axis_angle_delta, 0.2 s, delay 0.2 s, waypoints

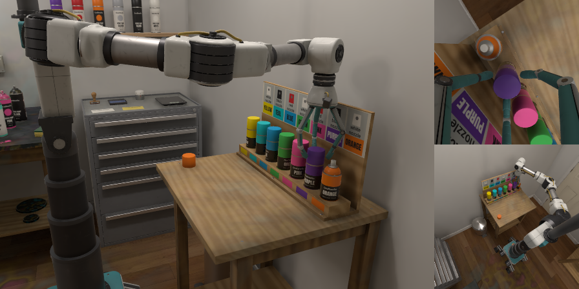R 703 -372 1004, 0 0 -100, -49 87 0, 60, tips 0 -36 199, 32 18 199, -31 18 199. Base. Camera 50 -1131 1364, 38 87 -33, 92 -40 1

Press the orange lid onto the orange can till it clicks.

position: -0.3 0.5 3.3; rotation: 0.17 0.72 -0.68 0.4; gripper: 6.1; thumb: 0.0 -0.1 0.0; index: 0.0 0.0 0.0; middle: 0.0 0.0 0.0
base: 0.0 0.0 0.0
